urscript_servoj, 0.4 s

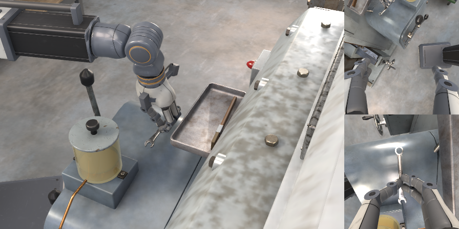R joints 21 92 147 9 -87 21, 612 -348 1000, 13 11 -98, 74 -67 2, 0, tips 0 -6 144, 12 6 146, -12 6 146. L joints -14 116 92 16 -106 12, 519 -11 1219, 9 -29 -95, -99 11 -13, 126, tips 0 75 145, 12 -74 147, -12 -74 147. Torso joints 715. Camera 530 -1096 1693, 11 74 -66, 99 -15 -1
servoj([0.3710, 1.6013, 0.147, 0.1544, -1.5151, 0.3630]) # right
rq_move(255) # right
set_thumb([0.000, -0.006, 0.144]) # right
set_index([0.012, 0.006, 0.146]) # right
set_middle([-0.012, 0.006, 0.146]) # right
servoj([-0.2388, 2.0318, 0.092, 0.2789, -1.8575, 0.2108]) # left
rq_move(0) # left
set_thumb([0.000, 0.075, 0.145]) # left
set_index([0.012, -0.074, 0.147]) # left
set_middle([-0.012, -0.074, 0.147]) # left
set_torso([0.715])

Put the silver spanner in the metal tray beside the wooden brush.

servoj([0.2914, 1.7373, 0.142, -0.0153, -1.5171, 0.3674]) # right
set_thumb([0.000, 0.004, 0.139]) # right
set_index([0.012, -0.002, 0.143]) # right
set_middle([-0.012, -0.002, 0.143]) # right
